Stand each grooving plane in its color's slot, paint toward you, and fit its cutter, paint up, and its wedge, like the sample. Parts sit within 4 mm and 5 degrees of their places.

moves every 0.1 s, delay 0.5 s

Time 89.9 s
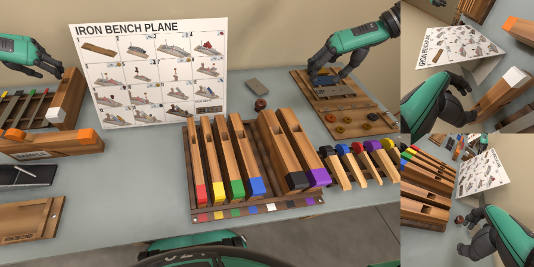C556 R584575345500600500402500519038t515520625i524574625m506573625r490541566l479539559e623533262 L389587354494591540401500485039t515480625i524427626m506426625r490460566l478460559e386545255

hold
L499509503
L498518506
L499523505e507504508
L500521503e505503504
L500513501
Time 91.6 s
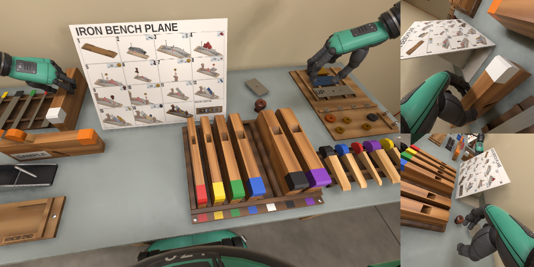C556 R584575345500600500402500519038t515520625i524574625m506573625r490541566l479539559e623533262 L388602356493592540401499485033t515478625i524430626m506430625r490460566l478460559e389550258

Lt502473490i498515495m499514494r500500497
Lt502472490i498516495m499515494r500500497l500500498
Lt503470489i498517495m500516494r500500497l500500498
Lr500500497l500500498
Lt503472491i498515496m499514495r500499497l500499498
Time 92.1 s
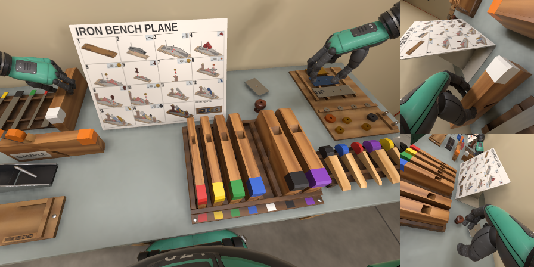C556 R584575345500600500402500519038t515520625i524574625m506573625r490541566l479539559e623533262 L388602356493592540401499485027t515474624i524432626m507432625r490460564l479460558e389550258

Lt502475492i498514496m499513495l500499498
Lt502478493i498513496m499511496r500499498l500499498
L499499499t501481495i498511497m499510497l500499498
Lt501483495i499510497r499499499
Li499510498m500509497
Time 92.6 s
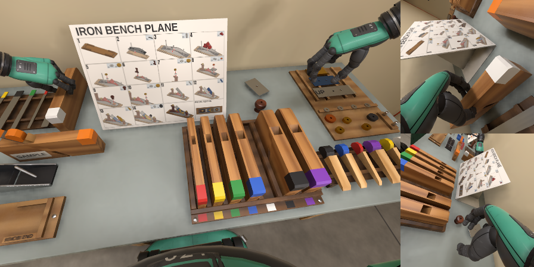C556 R584575345500600500402500519038t515520625i524574625m506573625r490541566l479539559e623533262 L388602356493592540401500485026t516474624i524433625m507433625r490460560l479460554e389550258

Lt501484496i499509498r499499499
Lt502481494i498511497m500510496r500498499
Lt502479494
L500493499
L500481499t502477493i499512496m499511496
L500465499
L501449498
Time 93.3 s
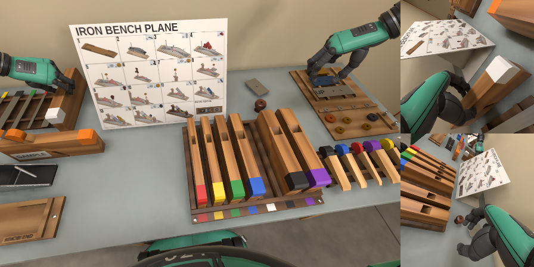C556 R584575345500600500402500519038t515520625i524574625m506573625r490541566l479539559e623533262 L388602356493592540401500485027t516475624i524433626m507433625r490458556l478458551e389550258

L501441495t501475492i498513496m499512495
L501440493
L505450484
L512464469t501474491e480490467
L517481454i499514496e475494450
L520491447500500499500t501474492e476491443
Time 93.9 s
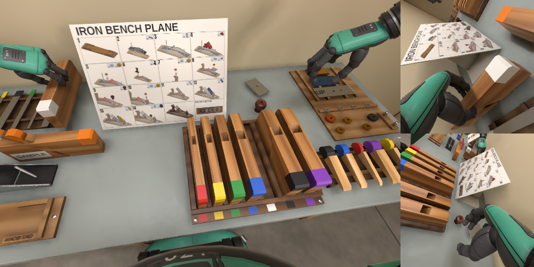C556 R584575345500600500402500519038t515520625i524574625m506573625r490541566l479539559e623533262 L388590355493592540401499485027t516475624i524433625m506433625r490457556l478458551e387546256

L522496445
L523497445
L524498446t501477493i498512497m500511496
L524498447t501479494i498511497m500510497
L530498452t500481495i498510498m500509497
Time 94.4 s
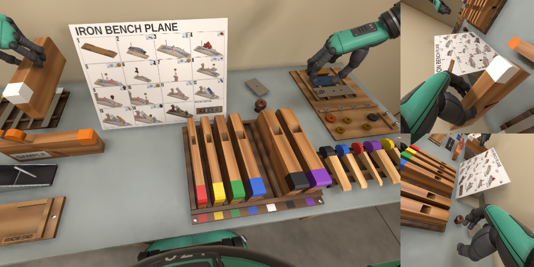C556 R584575345500600500402500519038t515520625i524574625m506573625r490541566l479539559e623533262 L392569344493591540401499484027t516474624i524433625m506433625r490457556l478458551e379540244

L539498461t500482495
L548498475t500483496i499509498m500508497
L554498491t500484496
L557499502t500485496i499508497
L558499506i499507498m499507498
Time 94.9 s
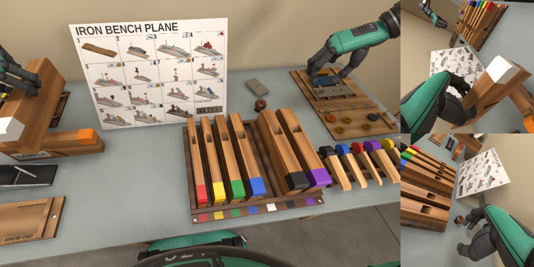C556 R584575345500600500402500519038t515520625i524574625m506573625r490541566l479539559e623533262 L404568317493591540401499484027t516475624i524433626m506433625r490457556l478458551e373529216

L558498506t500486497
L558497506t500483496i499509498m499508497e505528546
L558497506t501482495m500509496
L558498506
L558499505t500483496m500508497
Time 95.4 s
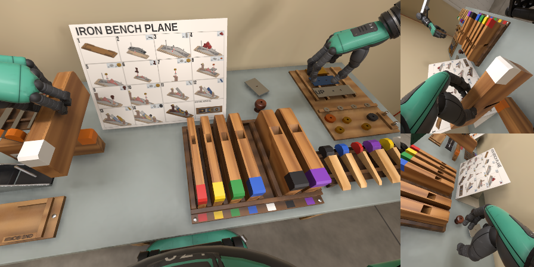C556 R584575345500600500402500519038t515520625i524574625m506573625r490541566l479539559e623533262 L428568307493592539401499485027t515475625i524433626m507433625r490457556l478458551e373526212

L558498505
L558498505501500500500
L558498503
L558499501502501500500t500485496i498508498e537508546
L558500498m499507497e539505542
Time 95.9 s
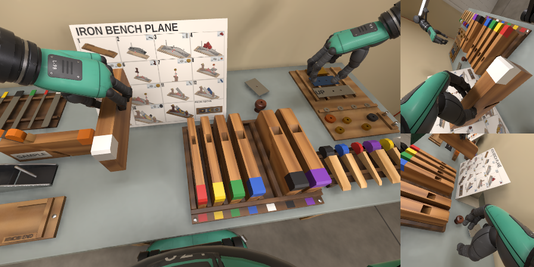C556 R584575345500600500402500519038t515520625i524574625m506573625r490541566l479539559e623533262 L457568311493592539401499485027t516475625i524433626m507433625r490457556l478458551e376541236

L557501494502500500500t500486496i499507498e542504538
L557502491502500501500e545504535
L557503489503500501500t501483496i499508498e547502531
L557503487t501480494i499510497m500509497
L556503486503501501500t501477493i499511496m500511496
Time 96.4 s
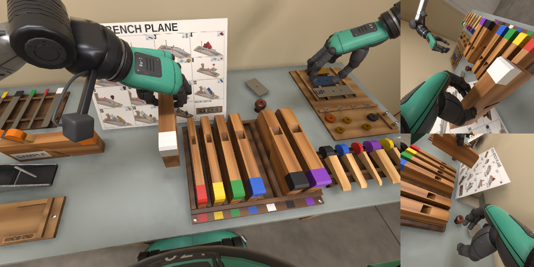C556 R584575345500600500402500519038t515520625i524574625m506573625r490541566l479539559e623533262 L486568313493591540401499485028t515475625i524433626m507433625r490457556l478458551e393549262

L556503486503501501500
L555505486503500501500
L554508487502500501500t501476493i498512497m499512496
L543517489502501501500t501474492i498513497m499513495
L526531494
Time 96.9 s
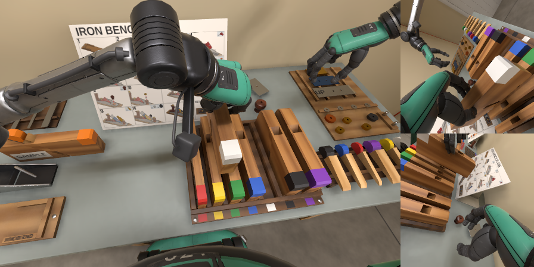C556 R584575345500600500402500519038t515520625i524574625m506573625r490541566l479539559e623533262 L515570310492590543401498484027t516475624i524433626m506433625r490457556l478458551e416551280

L510538497501500499500t501476492m499512495
L501535499t501478494i498512497m500511496
L498523500t501480494i498511497m500510496
L499511500t500482495i498510497m500509496
Lt500484496i499509498m499508497
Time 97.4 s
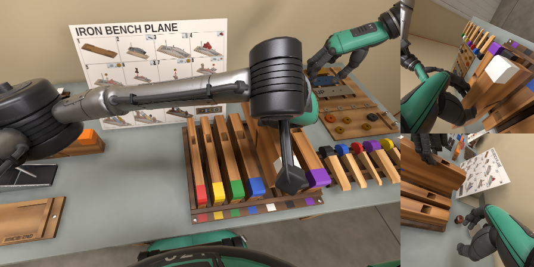C556 R584575345500600500402500519038t515520625i524574625m506573625r490541566l479539559e623533262 L542574304489588546401496485027t516474624i524433626m506433626r490457556l478458551e442551287

Lt500485496i499508498
hold
L498498500t500486497
L497500500t500485496
L496503501501500499500t500484496
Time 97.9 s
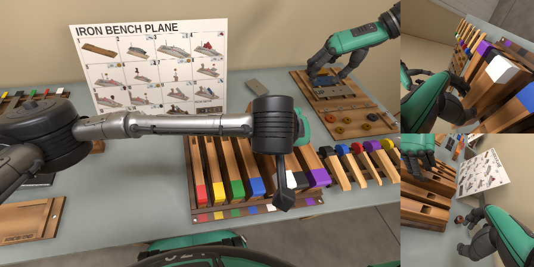C556 R584575345500600500402500519038t515520625i524574625m506573625r490541566l479539559e623533262 L545589304490588547401497485027t516475624i524433626m507433625r490457556l478458551e443557284

L497506501
L498508501t500483496i499509498
L500510500
L500512499
L500509498t500484496
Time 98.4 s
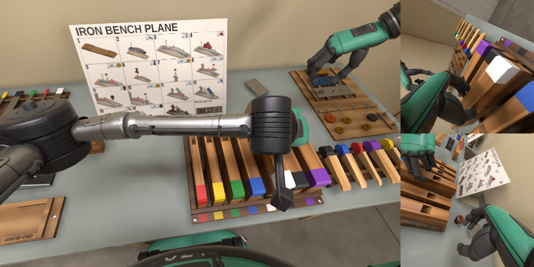C556 R584575345500600500402500519038t515520625i524574625m506573625r490541566l479539559e623533262 L544589304490588547401497485028t516475625i524433626m506433625r490457556l478458551e442557284

L500505498
L500502496t500485496i499508497m500507497
L500501495499500499500t500486497i499508498
L500502498497500499500e498499501
L500504503495500499500t500483496i498509498m499508497
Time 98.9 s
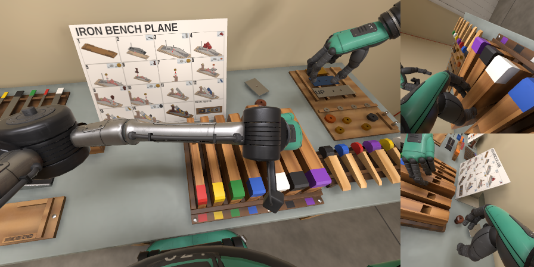C556 R584575345500600500402500519038t515520625i524574625m506573625r490541566l479539559e623533262 L543594304491588547401498485027t516475625i524433626m506433625r490457556l478458551e440560283

L499506505494501499500t501482495
L499505505495501499500t501483495
L499502503497500500500t501484496i499508498
hold
Lt501482495i499509497
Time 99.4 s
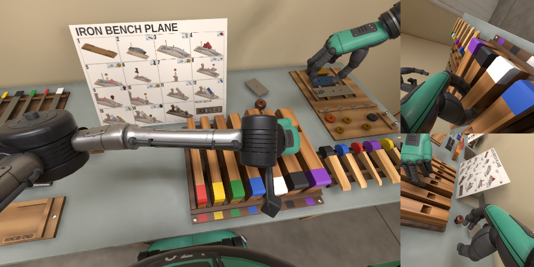C556 R584575345500600500402500519038t515520625i524574625m506573625r490541566l479539559e623533262 L544596303492588546401499485028t516476625i524433626m507433625r490457556l478458551e440561282

hold
hold
Rt500499500i499501500 Lt500481495
Rt500492501i498509502m500492496
Rt500481501i496521501m499479480
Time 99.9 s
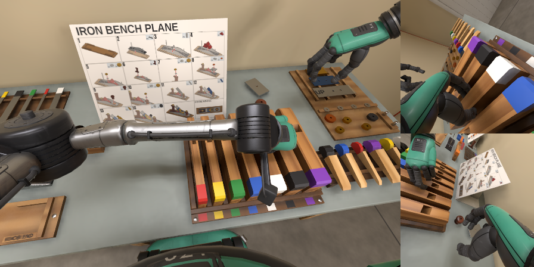C556 R584575345500600500402500519038t515520625i524574625m506573625r490541566l479539559e623533263 L544598305493591540401499486027t516476625i524433626m506434625r490457556l478458551e439561283

Rt500473499i493525499m500473461
Rt500476497i494521496m501482458
Ri495511497m501494474
hold
Ri499503499m500500497
hold
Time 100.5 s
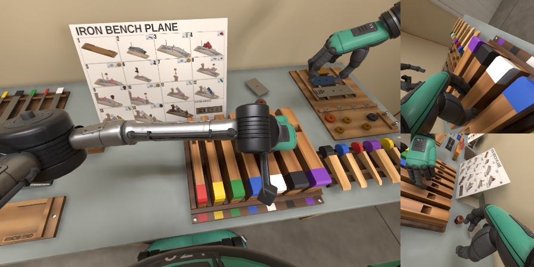C556 R584575345500600500402500519047t515511626i522585627m505561617r490541566l479539559e623533262 L544598305493591540401499486027t515476625i524434625m506434625r490457556l478458551e439561283

Lt501479494i499509497m500509497
Lt501478494i499510498
R498501501t500503501i500498501 L500503501t500489498i499505499m500505499
R493501504500501500500 Lt500501500i499500500m499500500
R489502506500502500500t500505501i500496501 L500498501i500499500m500499500
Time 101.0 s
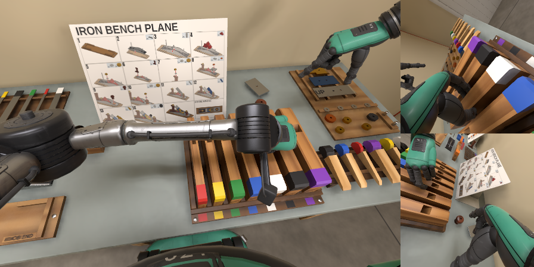C556 R584575345500600500402500519072t515488623i515606624m506544575r490541566l479539559e623533262 L544598305494591540401499486027t515476625i524434625m506434625r490457556l478458551e439561283

R488502507t500507501i500496501m500500499 L500488501t500501500i500498500m500498500
R488503506500502500500t500510502i500495502m500500497r500500498l500500498 L500479501t500498500i500500499m501500500
R488502506t500502501m500499500r500499500l500499500 L498476500t500500499i500500499m500499500
R487502505500502500500t500503501i500494501m500500499r500500499l500500499 L489478500499499500500t500504500i500494500m500495500r500502502l500501502
R487501506500502500500t500499499i500502499m500500501r500500501l500500501 L473482501498498499500t499507500i500491501m500492500r500503504l500501503
R488502506500502500500t500501499i500499499 L458487504497497499500t499505500i500493500m500493500r500502507l501503504
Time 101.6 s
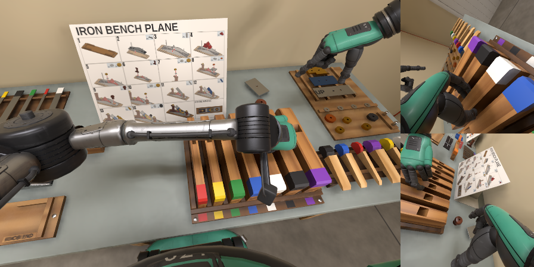C556 R581576347500600500402500521065t515492624i515602625m506544575r490541566l479539559e622533264 L543598305493591540401499485031t516478625i524432626m506433625r490457556l478458551e439561283

R487502507501502500500t500501499i500498498 L447492505496497499500l501501505
R487502506501502500500t500503499i500497498m500500501 L442494505495496499500r500500504e446495484
R488502506500502500500t500505500i500498498 L441495504495496499500l500500503e444493479
R488502506500502500500t500505500 L441495504495496499500r500500502
R488502506500502500500t500506500i500496500 L440496504495496499500r500500502l500500502
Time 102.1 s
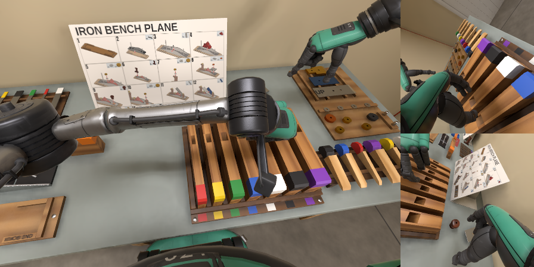C556 R575577350500600499403500524055t515498625i515594627m506544573r490540565l479539559e620535267 L536587305493592538401499484041t515482625i524425626m506426625r490459559l478460553e435557284

R488502506t500505500i500495500 L440495505495496499500
R488502506500502500500t500505500i500495500 L440495505495496499500
R487502506t500505500i500495500 L440495505495496499500
R488501506501502500500t500505500i500495500 L440496505495496499500
R488501506501502500500t500504500i500495500 L440496505495496498500
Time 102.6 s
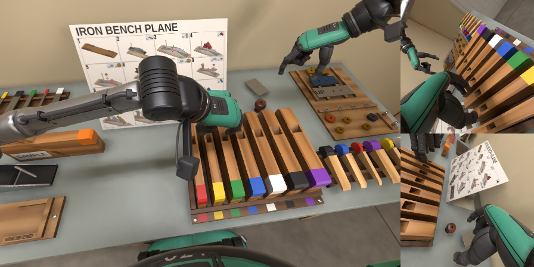C556 R569578353500600500404500528048t515504624i515590625m506543574r490540566l479539559e619536270 L508584307493595531403500478045t515483624i524424625m506424625r490460565l478461559e409555275

R488502506500502500500t500504500i500495500 L441495505496496498500
R487502506500502500500t500504500i500495500 L441495504496496499500
R488502506i500495500 L440495505495496499500
R488502506501502500500t500504500i500495500 L440495505495496499500
R488502506500502500500t500504500i500495500 L441495505495496499500
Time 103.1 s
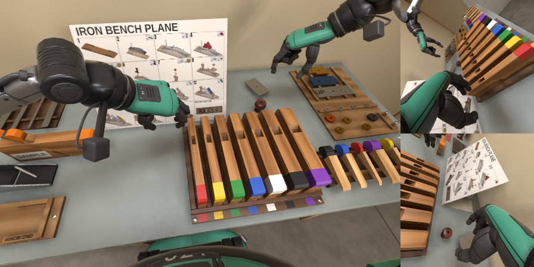C556 R563580356500600500405500531036t515511624i515581625m506543574r490540566l479539559e616538274 L478582309494597523404501471045t515483624i524424625m506424625r490460566l478461560e387549255

R488502506500502500500t500509500i500495500 L441495504495496499500
R488502506500502500500t500504500i500495500 L441495504495496499500
R488502506t500504500i500495500 L441495504496496499500
R489502506500502500500t500504500i500495500 L441495504496496499500
R492502504 L441496504495496499500
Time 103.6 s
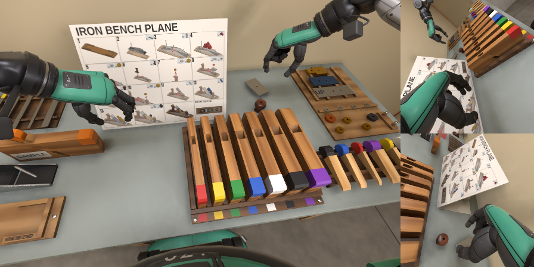C556 R556581359500600500406500534026t515517624i515573626m506543574r490540566l479539559e613539277 L448580311496599516406502465045t515483624i524424625m506424625r490460566l478461560e376540234

R496501502t500504500 L441495505495497499500
Ri500497499 L442495505495497499500
Rt500504499i500495499m500500497r500500498l500500498 L443495504496496499500
Rt500501500i500499500m500500499r499500500l501500500 L450496504496496499500e500498507
Rt500501500i500502500m500500501r500500501l500500501 L461497503497497500500e501501507
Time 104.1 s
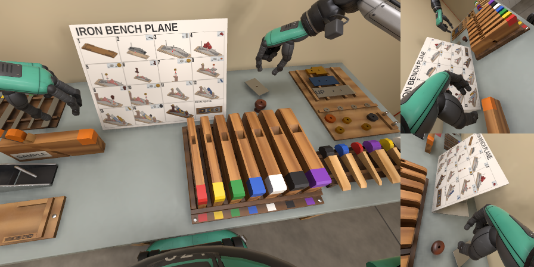C556 R551582362500600499407500537015t515525624i516566626m506543574r490540566l479539559e610540281 L418577312497600509409501458045t515483624i524424625m506424625r490460566l478461560e373534222

L475498502498499500500e501502506
Ri499502500 L489500500
hold
hold
hold
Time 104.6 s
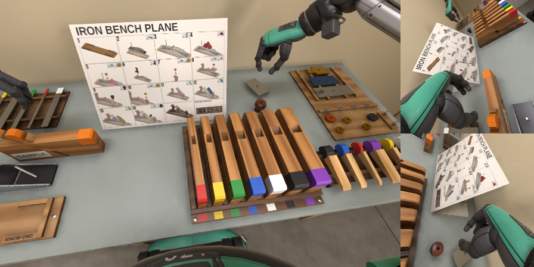C556 R550582362500600500407500537009t515529624i516562625m506543573r490540565l479539559e610540281 L391575314500600501412501453045t515483624i524424625m506424625r490460566l478461560e373533222

hold
B499501501
B497505503
B494511506
B491518508
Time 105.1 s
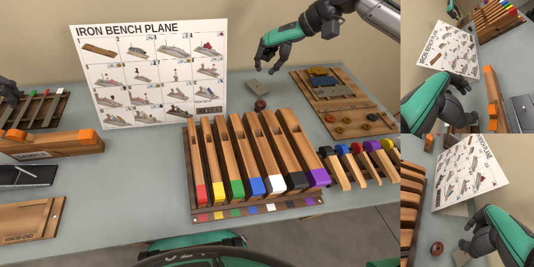C556 R550582362500600500407500537010t515529624i515565625m506544575r490540566l478539560e610541281 L386575314500600500412500453045t515483624i524424625m506424625r490460566l478461560e373534224

B488524512
B485529515
B482534517
B479539519
B477543521
B475545523
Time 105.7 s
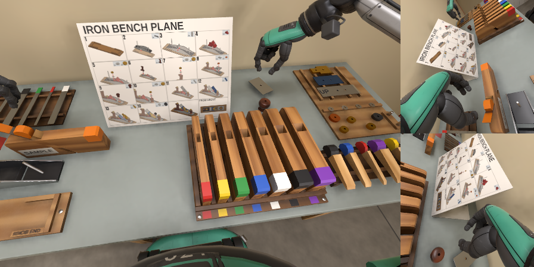C556 R550583362499600499407500537010t515529624i515565625m506544575r490540566l478539560e609540281 L386575314500600500412500453045t515483624i524424625m506424625r490460566l478461560e373534224

B474547524
B473549525
B473550525
B473550525
B474549525
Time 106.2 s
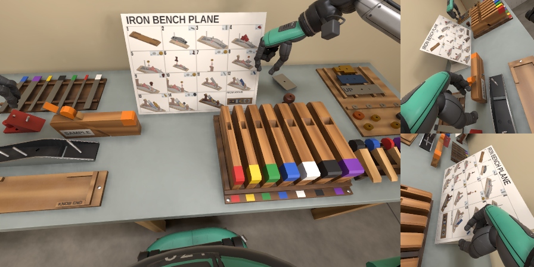C556 R550582362500600499407500537010t515529624i515565625m506544575r490540566l478539560e609540281 L386575314500600500412500452045t515483624i524424625m506424625r490460566l478461560e373534224

B475547524
B476544522
B478541521
B480537519
B483532516
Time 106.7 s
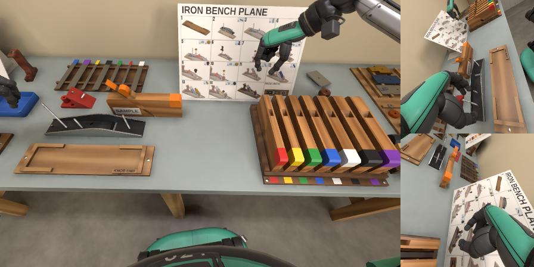C556 R550582362500600500407500537010t515529624i515565625m506544575r490540566l478539560e610541281 L386575314500600500412500452045t515483624i524424625m506424625r490460566l478461560e374534224

B486527513
B489522511
B492516508
B495509505
B499504502
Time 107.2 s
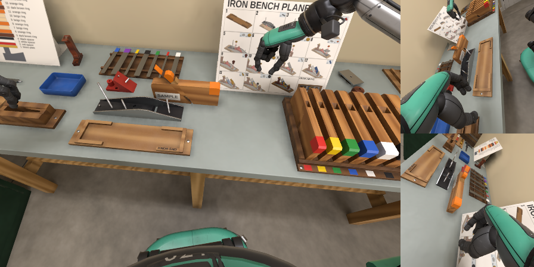C556 R550582362500600500407500537010t515529624i515565625m506544575r490540566l478539560e610541282 L386575314500600500412500452045t515483624i524424625m506424625r490460566l478461560e374534224

B503503503
B509507505
B516512509
B522516512
B526519515
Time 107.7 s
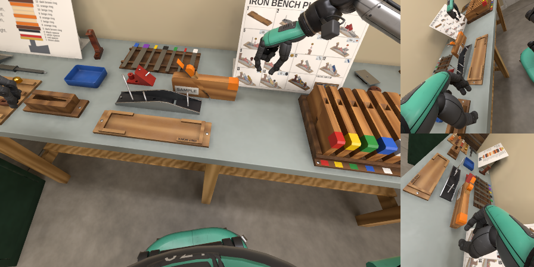C556 R550582362500600500407500537010t515529624i515565625m506544575r490540566l478539560e610541282 L386575314500600500412500452045t515483624i524424625m506424625r490460566l478461560e374534225

B530523518
B534526520
B538529522
B540531524
B542533525
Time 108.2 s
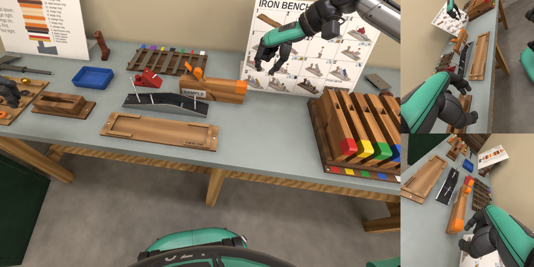C556 R550582363499600500407500537010t515529624i515565625m506544575r490540566l478539560e609541282 L386575314500600500412500452045t515483624i524424625m506424625r490460566l478461560e373534225

B542533525
B542533525
B541532525
B540531524
B537529522
